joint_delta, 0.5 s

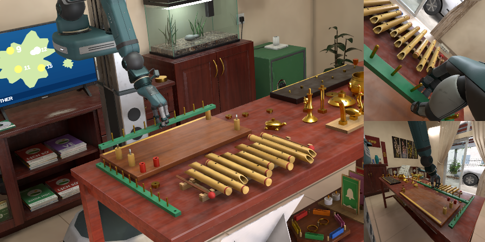R joints -96 57 101 -15 1, -22 580 912, -1 -1 -100, -9 100 0, 17, tips 15 30 124, 24 62 125, 6 62 126. Torso joints 801. Base. Camera 662 2110 1551, -42 -83 -36, -87 48 -10

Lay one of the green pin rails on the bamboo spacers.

R502499501500499485t502521493i498489496m499491496 B409500503
